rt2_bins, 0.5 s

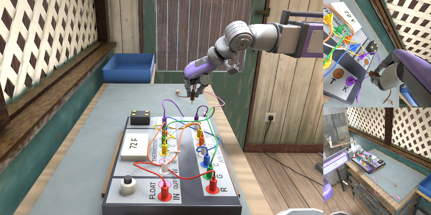R 668 17 162, -4 -33 -94, 99 -11 0, 0, tips 16 40 122, 16 63 122, 7 32 71, -8 29 64, -17 31 57. Base. Camera 790 829 467, -2 -92 -40, -100 2 0

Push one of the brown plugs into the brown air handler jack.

0 119 158 124 63 136 113 255 129 129 128 128 128 128 128 128 127 128 128 128 128 128 128 128 128 128
